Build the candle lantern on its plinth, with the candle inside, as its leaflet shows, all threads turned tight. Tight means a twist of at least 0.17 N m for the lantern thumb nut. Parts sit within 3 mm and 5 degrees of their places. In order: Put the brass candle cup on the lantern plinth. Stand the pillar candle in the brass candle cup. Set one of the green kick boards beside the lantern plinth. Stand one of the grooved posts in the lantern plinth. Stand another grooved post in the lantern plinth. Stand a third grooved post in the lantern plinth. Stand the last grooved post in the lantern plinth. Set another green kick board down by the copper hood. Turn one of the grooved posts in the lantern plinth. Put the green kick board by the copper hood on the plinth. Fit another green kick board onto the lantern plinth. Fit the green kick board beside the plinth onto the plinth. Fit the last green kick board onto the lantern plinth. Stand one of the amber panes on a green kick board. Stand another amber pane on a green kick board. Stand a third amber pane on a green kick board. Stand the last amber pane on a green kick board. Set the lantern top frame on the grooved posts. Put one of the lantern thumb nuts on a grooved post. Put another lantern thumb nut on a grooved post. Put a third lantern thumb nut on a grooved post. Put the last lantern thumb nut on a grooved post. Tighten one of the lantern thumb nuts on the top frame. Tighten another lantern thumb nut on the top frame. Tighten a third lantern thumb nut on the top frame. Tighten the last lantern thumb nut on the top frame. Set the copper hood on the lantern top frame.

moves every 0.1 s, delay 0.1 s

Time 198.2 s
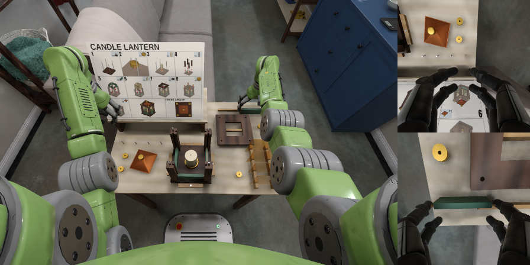C561 R571683390500600501400500501113t519434646i518563646m482554647r482447648e561609313 L416644346500600500400500505021t518519647i518482646m482481647r482519647e441603276

R500481498t500507501i500491501m500497500r500503500
R500489498t500509502i500487502m500493501r500507501
R500496498t500510502i500486502m500492501r500508501
Rm500494501
Rt500508502m500498500r500502500
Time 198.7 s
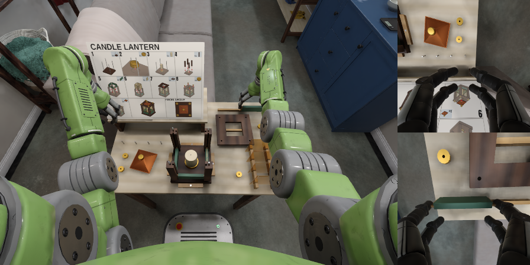C561 R571677390500600501400500501112t519435646i518563646m482549648r482452648e561609313 L416644346500600500400500505021t518519647i518482646m482481647r482519647e441603276

R497494494500497500500t500506502i500489502m500502500r500498500
R493485485500490500500t500505501i500491501m500505499r500495499
R486481472500482500500t500504500i500493501m500506499r500494499
R479483460500476500500i500494501m500505499r500495499
R475488452499473500500t500504501i500495501m500504500r500496500
